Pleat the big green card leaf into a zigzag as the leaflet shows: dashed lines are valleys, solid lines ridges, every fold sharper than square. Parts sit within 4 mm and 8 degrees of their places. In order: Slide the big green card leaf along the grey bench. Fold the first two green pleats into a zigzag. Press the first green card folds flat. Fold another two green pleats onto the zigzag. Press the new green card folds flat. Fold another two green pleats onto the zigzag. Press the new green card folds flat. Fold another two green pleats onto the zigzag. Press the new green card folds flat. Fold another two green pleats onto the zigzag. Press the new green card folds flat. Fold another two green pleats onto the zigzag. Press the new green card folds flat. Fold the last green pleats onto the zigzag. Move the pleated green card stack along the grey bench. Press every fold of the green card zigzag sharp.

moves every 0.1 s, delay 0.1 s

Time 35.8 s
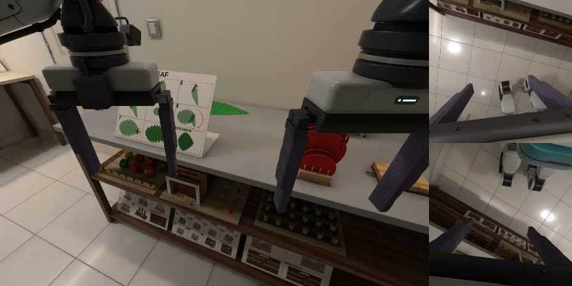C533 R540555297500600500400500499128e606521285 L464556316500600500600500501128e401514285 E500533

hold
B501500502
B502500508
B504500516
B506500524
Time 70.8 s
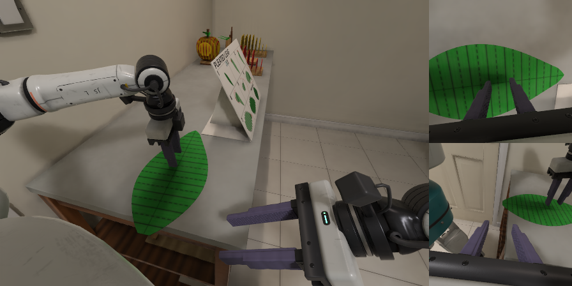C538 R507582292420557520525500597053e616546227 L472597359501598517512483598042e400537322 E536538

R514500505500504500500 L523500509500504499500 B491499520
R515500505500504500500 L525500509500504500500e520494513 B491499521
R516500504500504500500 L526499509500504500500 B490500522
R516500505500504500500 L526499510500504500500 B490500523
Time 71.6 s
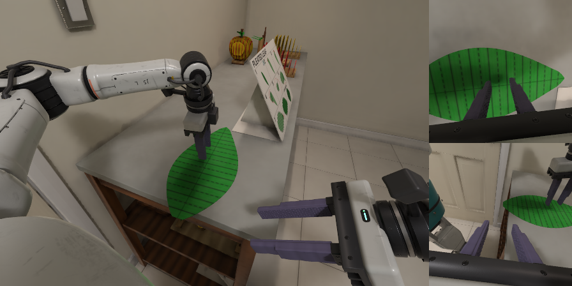C538 R521582296424557530537500593053e620547217 L495597367504599516524483596042e421535333 E536538

R519500503500505500500 L531500507501504500500 B490500524
R519500503500504500500 L530500507501505500500 B489499524
R519500502500504500500 L531500506500505500500 B489499524
R519500502500505500500 L531500505500505499500 B490500524
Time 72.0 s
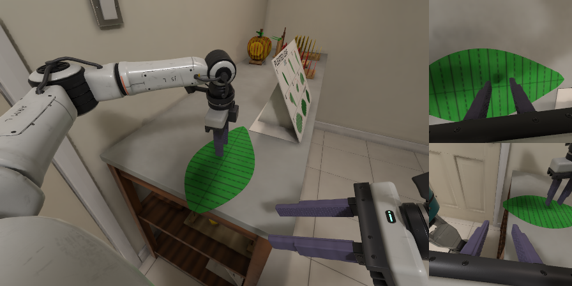C538 R528582297426557535542500591053e622547212 L507597370505599516530483594042e432535338 E536538

R518501502500505500500 L531500505500505499500 B490500523
R518500501500505500500e503496486 L530500504501505500500 B490500522
R519500500500505500500e503494486 L531499502501505500500 B491500522
R518500500500504500500e502497488 L530499503501504499500 B491500521
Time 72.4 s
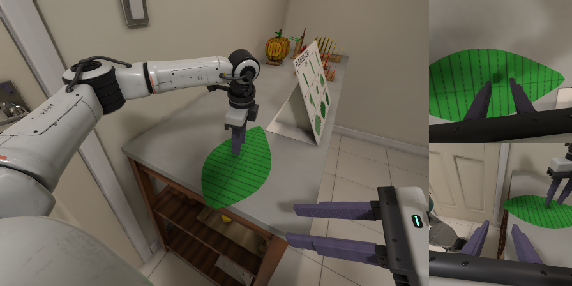C538 R537583298429557541549500587053e623547206 L521598372506599516537483591042e445535339 E536538

R517500500500504500500 L528500503500504499500 B491500520
R517499499500504500500 L527499501500504500500 B491500520
R515500499500504500500 L526500500501504500500 B492500519
R515501499500504500500 L525501500501504500500 B493500517
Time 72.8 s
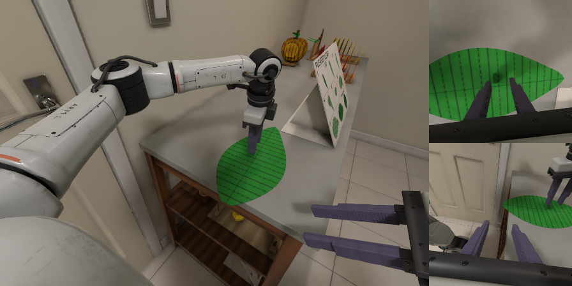C538 R545582298432557546555500583053e624545199 L535597373507599515544483588042e459535338 E536538

R514501499500504500500 L525500500500504500500 B493500516
R514500498500504500500 L523500499500504500500 B493500515
R513500498500503500500 L521500499500503499500 B494499514
R512500498500503500500 L519500499501503499500 B495499512
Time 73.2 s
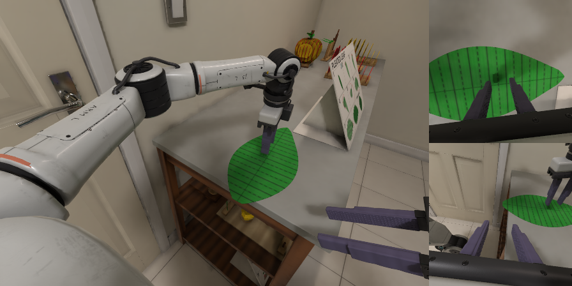C538 R551582297434557549560500580053e624545195 L544597372508599515548483586042e468535337 E536538

R511500498500503500500 L518500498501503500500 B495500511
R508499498500502499500 L515500498500502500500 B496501509
R507500499500502499500 L513500499500502500500 B497500508
R507500499500502500500 L512501499 B497500506
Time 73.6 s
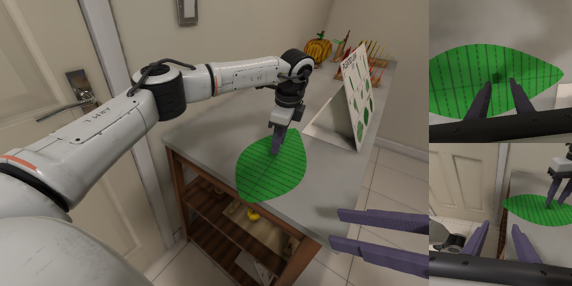C538 R555582296436557551562499578053e625545191 L551597372509599514551483584042e476535334 E536538

R506500497 L510500498501501500500 B498500505
R504500497500501500500 L507499498500502499500
R503500499 L506500499 B499500501
R502500499499501500500 L505501498500501500500
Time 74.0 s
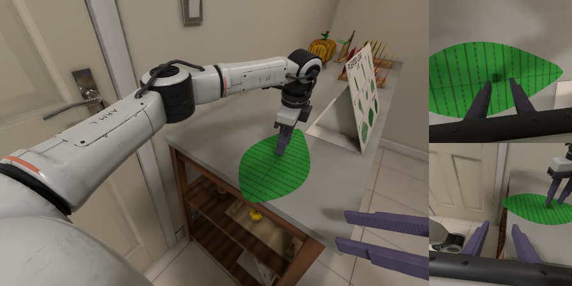C538 R557583295437557553564500577053e624545189 L555597371510599514553483583042e480535332 E536538

R501500498500501500500 L503500498
R501500499 L502500499
L501500500
R500500500
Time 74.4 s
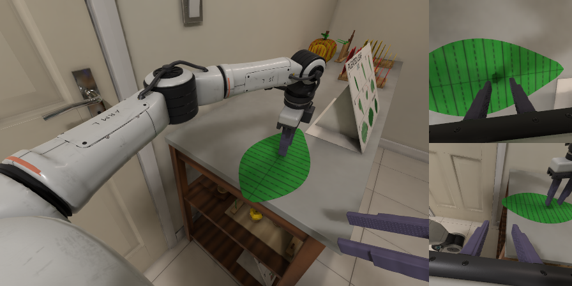C538 R558582295438557553565500576053e624545188 L557597370510599514554483583042e481535331 E536538

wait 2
E499500
E486505
E459513
E429522
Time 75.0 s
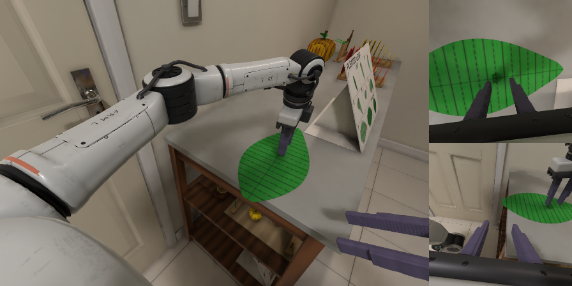C538 R556582297436557551562500578053e626545192 L552597372509598515551483584042e478535331 E534538

E412527
E416526
E442518
hold
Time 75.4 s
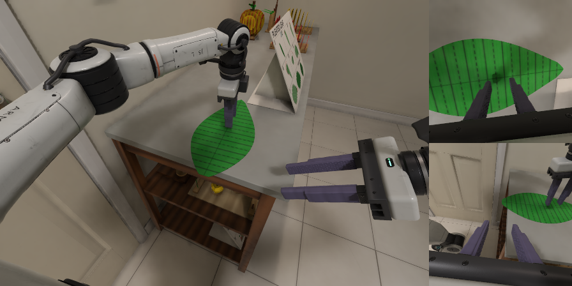C545 R530580313422557526532500595053e631543238 L500595382504598517519483597042e445533318 E514545

hold
hold
hold
hold
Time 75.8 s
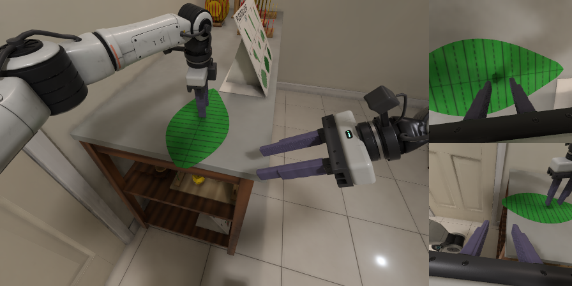C546 R524580315421557521525500597053e631542247 L490595382502598517512483598042e439532314 E510546

hold
R485505506500499500500 L497500486502501500530
R471510513500498500500 L493499472505501499500
R465512515500498500500 L490499468506501499500
R466512515500498500500 L491499467505501499500
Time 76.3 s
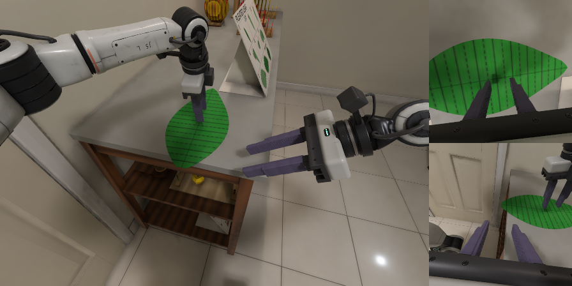C546 R516583319420557519523500597053e627544254 L488595375503597522513477596055e430532313 E510546

R466512514 L492499466505501499500
R466511515500499500500 L491499467505501499500
R466511515500498500500 L492499467504501499500
R467512514500498500500e474503526 L492499467504501499500
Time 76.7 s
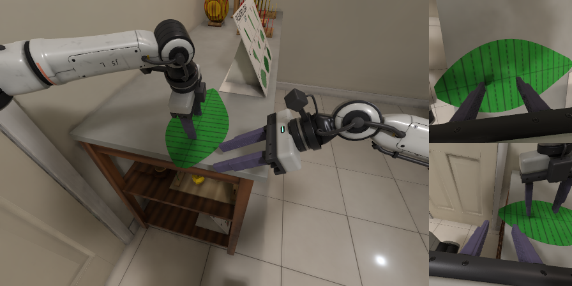C546 R498589326420557516520500598053e614547272 L484594358505595532515468594072e411531308 E510546

R471513512 L492499467505502499500
R475512511 L492499467505502499500
R479513509501500500500 L492499468504501500500
R483513507 L492499470504501500500
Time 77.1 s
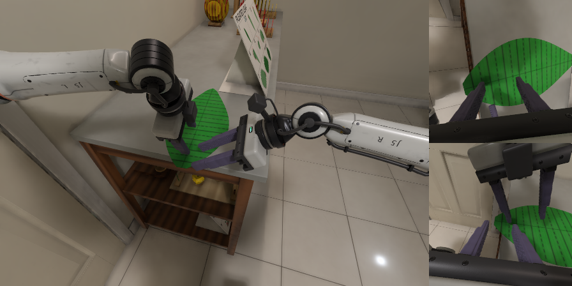C546 R488594330419557515518500598053e606549278 L481594345507592539516460590072e403532305 E510546

R491509503 L495500481
L498501494500500500500
hold
hold
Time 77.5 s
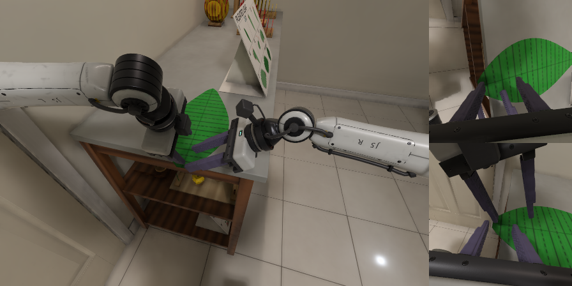C546 R484597331419557515518500598053e602551281 L479594339508591542517458589072e399532302 E510546

R499504500 L500505499
R499509500 L500510499
R500509500 L500513500
R500506500 L500513500
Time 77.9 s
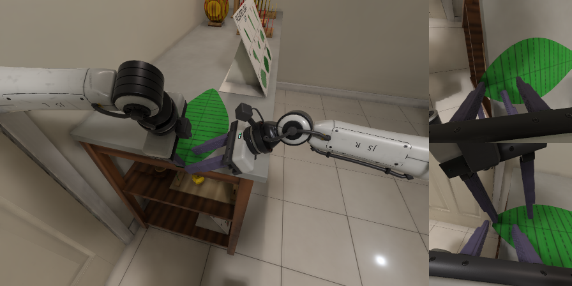C546 R484599331419557515519500598053e601552281 L479596338508591541517458589072e399533302 E510546

R500505499 L500514500
L500514500
L500513500
L500510500
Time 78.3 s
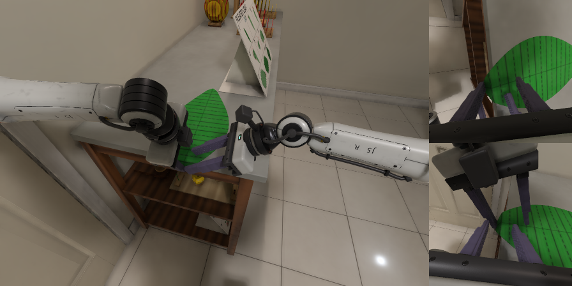C546 R484599331419557516519499598053e601553281 L479602338508591541517458589072e399536303 E510546

L500505501
hold
L500497501
L500493502
